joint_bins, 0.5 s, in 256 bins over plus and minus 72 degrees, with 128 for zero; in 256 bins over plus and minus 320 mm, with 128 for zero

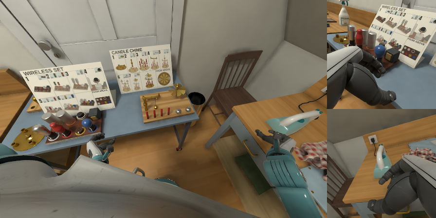R joints -11 33 -8 131 -24 -67 127, 450 -344 178, 81 21 -55, 25 -97 0, 25, tips 15 19 124, 15 75 126, 6 44 74. L joints -45 25 -17 136 -62 -74 153, 253 341 109, 78 6 -62, 3 -100 -5, 44, tips 15 -17 125, 21 -76 125, 4 -76 125. Torso joints 359. Base. Camera 122 21 626, 58 17 -80, 28 -96 0

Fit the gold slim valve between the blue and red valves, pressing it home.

128 128 128 128 128 128 128 68 128 128 128 128 128 128 128 128 128 128 128 128 128 128 128 128 115 128 128 128 128 128 128 128 128 128 128 124 138 128
